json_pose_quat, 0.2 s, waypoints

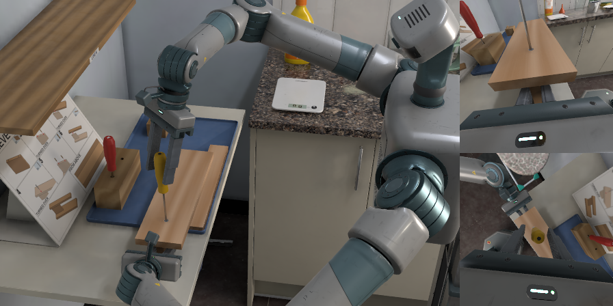R 616 98 251, 16 19 -97, 76 -65 0, 60. L 609 103 30, 3 -91 -41, -100 -4 0, 18. Base. Camera 201 1258 1136, 17 -81 -56, -98 -21 0
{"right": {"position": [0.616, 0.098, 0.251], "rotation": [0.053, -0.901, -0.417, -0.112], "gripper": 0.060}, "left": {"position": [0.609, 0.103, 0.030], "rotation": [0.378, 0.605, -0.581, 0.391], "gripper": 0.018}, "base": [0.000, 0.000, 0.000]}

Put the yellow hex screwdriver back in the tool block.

{"right": {"position": [0.617, 0.098, 0.252], "rotation": [0.098, -0.886, -0.409, -0.196]}, "left": {"position": [0.610, 0.104, 0.029], "rotation": [0.374, 0.608, -0.582, 0.389], "gripper": 0.000}}
